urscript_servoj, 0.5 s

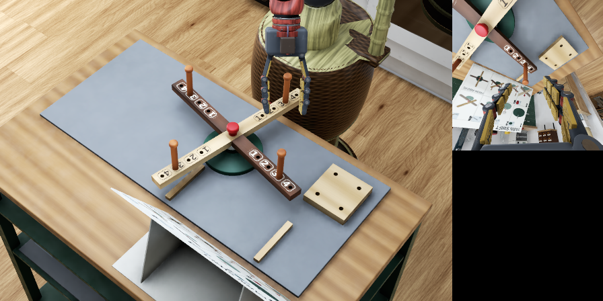R joints -21 -21 28 109 20 33 -35, 502 236 1124, 41 36 -84, -66 75 -1, 70. Torso joints 148. Camera 1472 869 2346, -49 -41 -77, -64 77 0
servoj([-0.3639, -0.3596, 0.4901, 1.9049, 0.3497, 0.5806, -0.6023])
rq_move(120)
set_torso([0.148])

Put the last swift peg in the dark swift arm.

halt
